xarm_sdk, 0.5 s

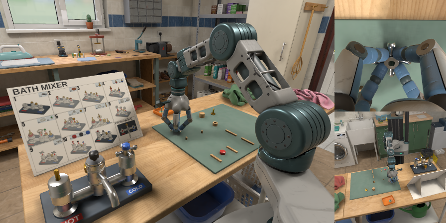R 671 34 38, 0 0 -100, 90 -43 0, 19, tips 0 -16 155, 19 0 154, 0 22 155, -20 0 154. Base. Camera -80 326 478, 87 -28 -41, -30 -95 2
arm.set_servo_cartesian([671.1, 34.5, 38.4, 179.9, 0.0, 64.2])
arm.set_gripper_position(101)
arm.move_thumb(0.0, -15.8, 155.3)
arm.move_index(19.1, 0.0, 153.9)
arm.move_middle(0.0, 22.2, 155.4)
arm.move_ring(-19.6, 0.0, 153.9)
base.move(0.0, 0.0, 0.0)

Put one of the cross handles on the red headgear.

arm.set_servo_cartesian([638.5, 78.3, 137.4, 179.9, 0.0, 64.3])
arm.set_gripper_position(22)
arm.move_thumb(0.0, -8.3, 151.5)
arm.move_index(10.1, 0.0, 149.2)
arm.move_middle(0.0, 10.1, 149.6)
arm.move_ring(-10.8, 0.0, 149.2)
